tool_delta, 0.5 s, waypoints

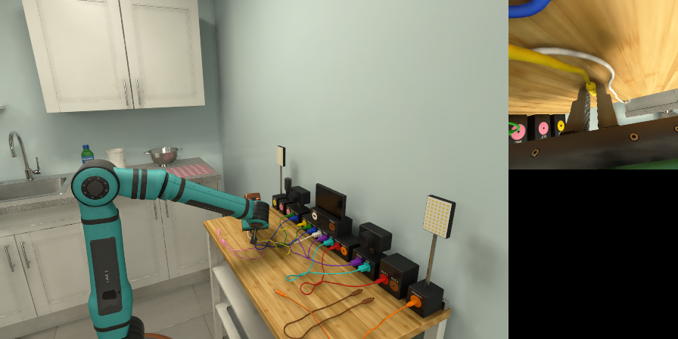R -20 605 1144, -10 68 72, -99 0 -14, 11. Camera 1482, -1 27 96, 100 3 0

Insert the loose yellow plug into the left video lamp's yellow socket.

R422485484516528519489
